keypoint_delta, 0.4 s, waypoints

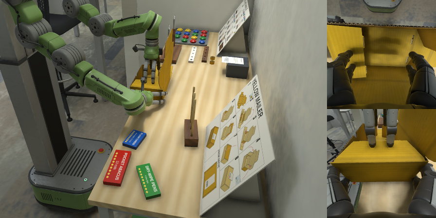R -63 704 1104, 16 42 89, 98 -1 -17, 126, tips 19 -85 137, 18 84 140, -18 78 143, -18 -84 140. L -44 649 1211, 0 100 -1, 16 1 99, 126, tips 18 71 146, 18 -73 146, -18 -73 146, -18 71 147. Base. Camera 1583, 1 58 82, 100 -2 0

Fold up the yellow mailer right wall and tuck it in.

R500505502497498500497502502t500503502i500490506m500478507r500528510 L500508501500498497500502507t500500500i500505502m500505502r500499501 B500500500
